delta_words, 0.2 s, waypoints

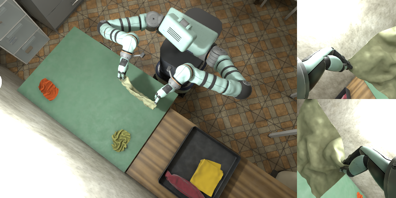R -154 1006 371, -18 88 -43, -34 -47 -81, 0, tips 12 27 104, 17 37 103, 4 35 104. L 28 951 234, -37 87 -34, 63 50 59, 0, tips 10 -44 102, 17 -33 101, 2 -44 106. Base. Camera 1245, -1 97 25, 100 1 0

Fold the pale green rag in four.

R right 17 down 13 away 25 tipaway 4 ccw 1 tipright 2t504532484i497480487m501492494 L right 18 down 8 away 24 tipaway 2 cw 1 tipright 3 open 1t508473483i498514490m502513493 B500500500
